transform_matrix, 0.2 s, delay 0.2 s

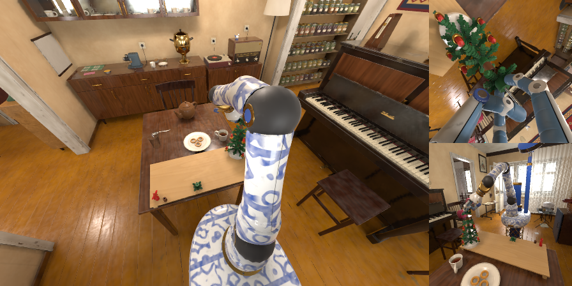R 549 -195 311, 23 -60 -76, 25 -72 65, 26, tips 0 28 102, 15 7 147, -16 7 147. Base. Head -18 47. Camera 16 126 779, 65 -21 -73, -31 -95 0
matrix: 0.940 0.253 0.229 0.549 0.341 -0.721 -0.604 -0.195 0.012 0.645 -0.764 0.311; gripper: 0.026; thumb: 0.000 0.028 0.102; index: 0.015 0.007 0.147; middle: -0.016 0.007 0.147
base: 0.000 0.000 0.000
head: -0.313 0.820

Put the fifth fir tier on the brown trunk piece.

matrix: 0.939 0.254 0.230 0.549 0.342 -0.721 -0.602 -0.195 0.013 0.644 -0.765 0.291; gripper: 0.011; thumb: 0.000 0.029 0.103; index: 0.006 0.005 0.143; middle: -0.007 0.005 0.143
